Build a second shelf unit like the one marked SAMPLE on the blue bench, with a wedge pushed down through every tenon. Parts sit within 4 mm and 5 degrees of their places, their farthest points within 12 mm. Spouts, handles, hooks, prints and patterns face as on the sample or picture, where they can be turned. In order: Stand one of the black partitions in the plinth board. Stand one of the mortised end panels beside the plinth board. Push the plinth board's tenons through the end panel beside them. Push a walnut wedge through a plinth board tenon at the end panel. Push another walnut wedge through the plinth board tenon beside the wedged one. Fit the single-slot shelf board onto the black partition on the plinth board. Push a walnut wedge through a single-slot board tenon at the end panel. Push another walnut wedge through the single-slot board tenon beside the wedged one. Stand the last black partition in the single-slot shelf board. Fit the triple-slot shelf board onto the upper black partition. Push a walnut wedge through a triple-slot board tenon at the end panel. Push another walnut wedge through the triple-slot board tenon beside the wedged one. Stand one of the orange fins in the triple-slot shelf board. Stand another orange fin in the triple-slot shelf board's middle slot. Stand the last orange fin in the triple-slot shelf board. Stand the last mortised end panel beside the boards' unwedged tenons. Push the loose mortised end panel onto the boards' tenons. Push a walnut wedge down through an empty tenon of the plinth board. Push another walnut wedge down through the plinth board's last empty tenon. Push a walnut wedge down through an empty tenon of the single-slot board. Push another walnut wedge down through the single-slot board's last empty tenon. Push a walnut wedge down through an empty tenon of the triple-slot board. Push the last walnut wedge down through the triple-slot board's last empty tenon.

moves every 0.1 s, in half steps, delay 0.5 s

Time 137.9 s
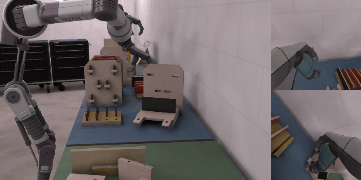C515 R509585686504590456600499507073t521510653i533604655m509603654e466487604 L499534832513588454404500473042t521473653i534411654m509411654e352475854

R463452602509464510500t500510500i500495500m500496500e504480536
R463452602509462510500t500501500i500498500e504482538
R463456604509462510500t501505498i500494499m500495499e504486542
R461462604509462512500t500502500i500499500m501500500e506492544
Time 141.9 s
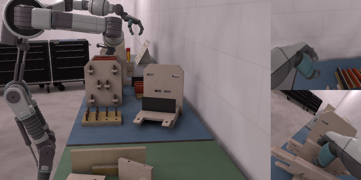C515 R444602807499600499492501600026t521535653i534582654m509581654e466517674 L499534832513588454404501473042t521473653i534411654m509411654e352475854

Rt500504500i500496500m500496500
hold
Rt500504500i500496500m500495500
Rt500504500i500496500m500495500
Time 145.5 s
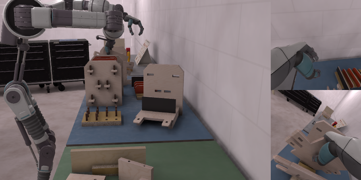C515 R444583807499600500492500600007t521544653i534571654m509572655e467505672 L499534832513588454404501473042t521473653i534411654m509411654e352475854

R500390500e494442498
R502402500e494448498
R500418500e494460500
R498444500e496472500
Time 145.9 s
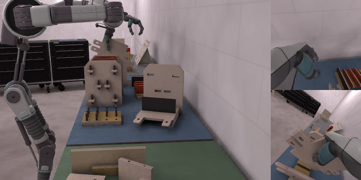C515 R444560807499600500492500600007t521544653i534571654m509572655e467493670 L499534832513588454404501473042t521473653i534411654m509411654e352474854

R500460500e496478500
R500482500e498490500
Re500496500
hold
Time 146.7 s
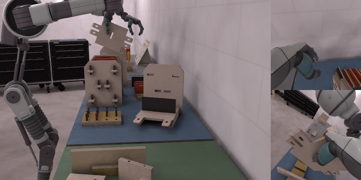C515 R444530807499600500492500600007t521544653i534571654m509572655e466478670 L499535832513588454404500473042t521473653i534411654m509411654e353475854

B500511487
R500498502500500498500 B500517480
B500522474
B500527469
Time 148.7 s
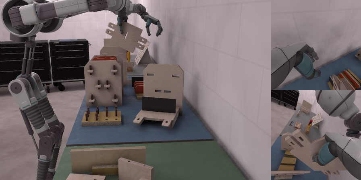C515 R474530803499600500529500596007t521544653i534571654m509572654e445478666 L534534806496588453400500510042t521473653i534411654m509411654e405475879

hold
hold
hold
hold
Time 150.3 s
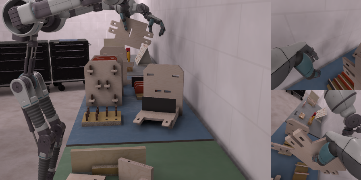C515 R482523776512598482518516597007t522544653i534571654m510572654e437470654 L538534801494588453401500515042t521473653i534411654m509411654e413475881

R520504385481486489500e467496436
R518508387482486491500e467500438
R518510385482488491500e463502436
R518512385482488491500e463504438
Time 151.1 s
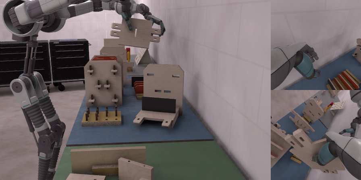C515 R491522729531587461501541591007t522544653i534571654m510572654e426468627 L538535802493588453401500515042t521473653i534411654m509411654e413475881

R518522387484490491500e457516444
R516520387484490491500e457518448
R516522389486490493500e455520448
R518522389486490493500e454518452
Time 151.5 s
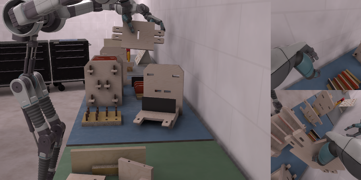C515 R495525705539580455495551586007t522544653i534571654m510572654e418470615 L538534801494588453401501515042t521473653i534411654m509411654e413475881

R516528387486490493500i498491497m498487494e454520454
R516528387486490491500e450518453
R516528389486490491500
R516532391484490491500
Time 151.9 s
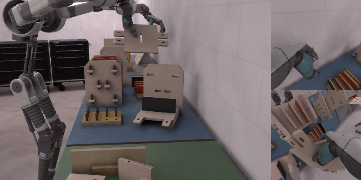C515 R499530681547573451492560580007t522544653i534570654m510572654e409473603 L538535801493588453401500515042t521473653i534411654m509411654e413475881

R516534391484490491500
R518532389484488491500e456522466
R516536389484488491500e456520468
R516538391485488489500e455522470
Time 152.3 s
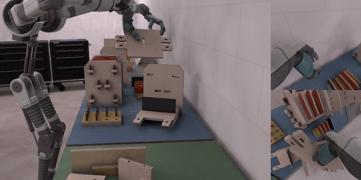C515 R502535658554566448489567574007t521544653i533570654m509572655e399477593 L538534801494588453401501515042t521473653i534411654m509411654e413475881

R513542393483486489500e457526472
R515542393483486489500e459526474
R515548395481486489500e461528476
R515554397481484489500e463530478
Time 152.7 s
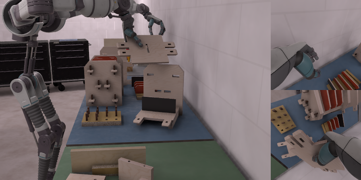C515 R506542635561558447486574565007t521544653i533571654m509572655e390483585 L538534801494588453401501515042t521473653i534411654m509411654e413475881

R515556399479482487500e465528480
R513564401477482487500
R513574409475480485500
R512580415473478483500
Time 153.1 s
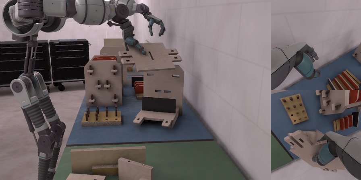C515 R510550613570548447486582555007t521544653i533570654m509572655e381487580 L538534801494588453401501515042t521473653i534411654m509411654e413475881

R510588430471476482500
R507592444471476482500
R504596468471476482500e496544500
R501596486473476483500
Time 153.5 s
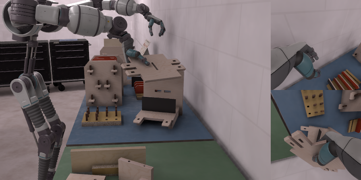C515 R513562592579535449486590541007t521544653i533570654m509572655e375493576 L538535801493588453401500515042t521473653i534411654m509411654e413475881

R500586508477478485500
R499574520481484489500
R503550526488492493500
R505528524494496496500
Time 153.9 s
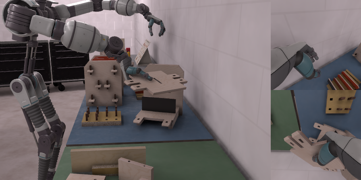C515 R516579577589517458491598520007t521544653i533570654m509572655e371502574 L538534801494588453401501515042t521473653i534411654m509411654e413475881

R503510516
hold
hold
R500496500
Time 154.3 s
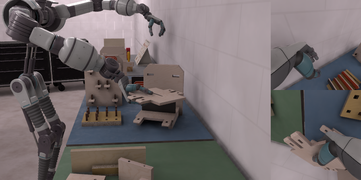C515 R517596576595502469498600502007t521544653i533570654m508572654e372512575 L538534801494588453401500515042t521473653i534411654m509411654e413475881

hold
hold
R500500502502494498500t505523491i499490496m499485492
R500502502504486496500t505525491i498489496
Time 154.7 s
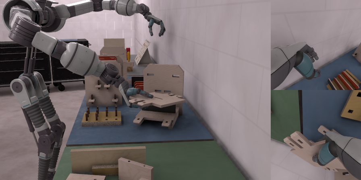C515 R517600579596500471499600499007t521544653i533570654m508572654e374515576 L538534801493588453401500515042t521473653i534411654m509411654e413475881

R498504500504482496500
R498504500504480494500
R498504502504480494500
R498506502502480496500
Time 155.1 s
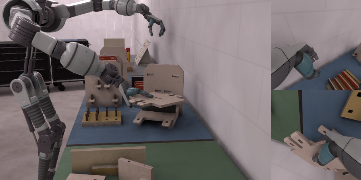C515 R517600579596500471499600499007t521544653i533570654m508572654e374515576 L538534801494588453401500515042t521473653i534411654m509411654e413475881

R498504502502480496500
R498504502504480496500
R498506500504480496500
R500506500504480494500
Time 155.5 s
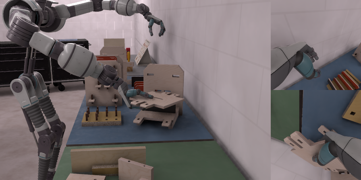C515 R518601580598499482501600502007t521544653i533570654m508572654e371515575 L538534801494588453401500515042t521473653i534411654m509411654e413475881

R500506502504480494500
R500504502504482496500
R500500502502484496500
R500502502502488496500
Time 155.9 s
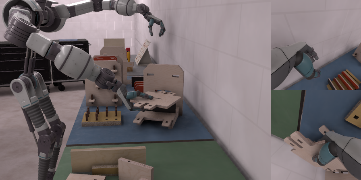C515 R517603581600497495503600504007t521544653i533570654m508572654e369516575 L538534801493588453401500515042t521473653i534411654m509411654e413475881

hold
hold
hold
hold
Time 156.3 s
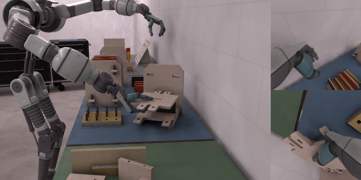C515 R517604581599494509505600507007t521544653i533570654m508572654e368517574 L538534801493588453401500515042t521473653i534411654m509411654e413475881

hold
R500498502500502500500
R500498504500502498500
R502498504500502498500
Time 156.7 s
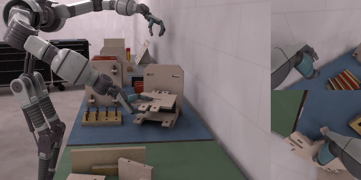C515 R517605582599493514506599508007t521544653i533570654m508572654e368519575 L538534801494588453401500515042t521473653i534411654m509411654e413475881

R500498504500502498500
R502496506500502498500
R501498510
R505498516
R505498520
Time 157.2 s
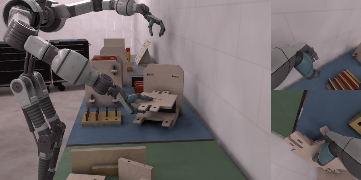C515 R518605582599492513507599508007t521544653i533570654m508572654e368519575 L538534801494588453401500515042t521473653i534411654m509411654e413475881

R505498522
R507496526
R510496533
R512496541
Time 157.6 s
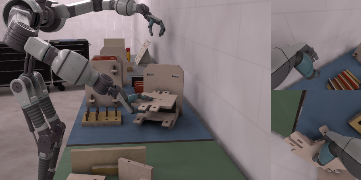C515 R518605584599492512507600507007t521544653i533570654m508572654e368520575 L538534801494588453401500515042t521473653i534411654m509411654e413475881

R512496543
R512496543
R512494543
R512494539500500500500
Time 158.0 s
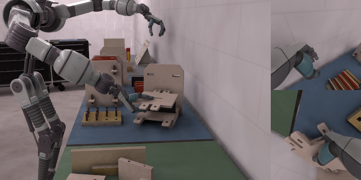C515 R519605588599492512507600507007t521544653i533570654m508571654e369521575 L538534801493588453401500515042t521473653i534411654m509411654e413475881

R510494533t503525490
R507494520
hold
R502496504
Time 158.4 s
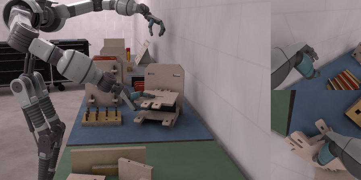C515 R521605595599492512507600507007t521544653i533570654m508571654e371522576 L538534801493588453401500515042t521473653i534411654m509411654e413475881

hold
hold
R498498500
R498498496
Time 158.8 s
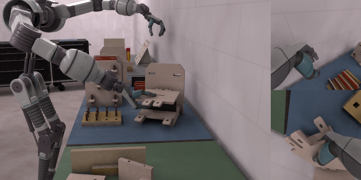C515 R523605600599493511507600507007t521544653i533570654m508572654e373522577 L538534801493588453401500515042t521473653i534411654m509411654e413475881

R496498494502500498500
R496498494
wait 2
R502496506
R503498514
R505496520
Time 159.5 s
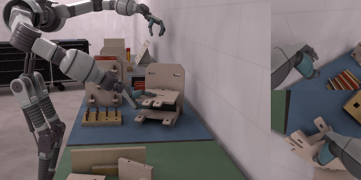C515 R523605600599492512507600507007t521544653i533570654m508572654e373522577 L538534802494588453401500515042t521473653i534411654m509411654e413475881

R505498520
R505496516
hold
hold
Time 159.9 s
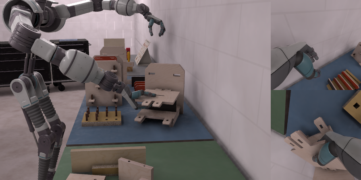C515 R523605599599492511507600507007t521544653i533570654m508572654e373522577 L538534801494588453401500515042t521473653i534411654m509411654e413475881

hold
hold
R502494502498500500500
R500492500
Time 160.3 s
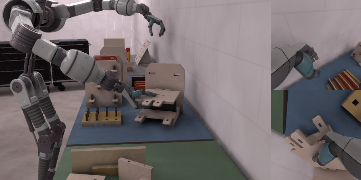C515 R523605602599492511507600507007t521544653i533570654m508572654e373523578 L538534801493588453401500515042t521473653i534411654m509411654e413475881

R500492500498500500500
R500496504498498500500
R503496510
R505496516
R505496520
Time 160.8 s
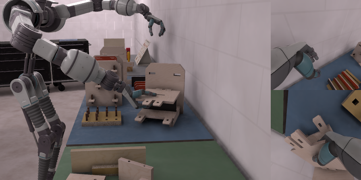C515 R524604602599493511507600506007t521544653i533570654m508572654e374522578 L538534801494588453401500515042t521473653i534411654m509411654e413475881

R507496522
R507496520
R505498518
hold
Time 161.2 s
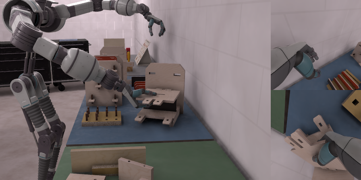C515 R524604603599493512506600505006t521544653i533570654m508572654e374521578 L538534801494588453401500515042t521473653i534411654m509411654e413475881

hold
hold
R502498504
R502500506
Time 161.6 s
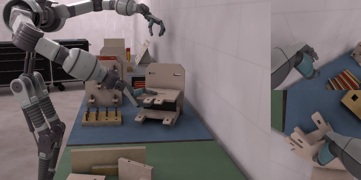C515 R525604606599493512506600505007t521544653i533570654m508572654e376522579 L538534801494588453401500515042t521473653i534411654m509411654e413475881

R500500504
R498502502500500500500t502519494i499491497m500489496
R498502500t501507498i500497499m500496499
Rt500499500i499500500m499500500
Ri499501500m499501500
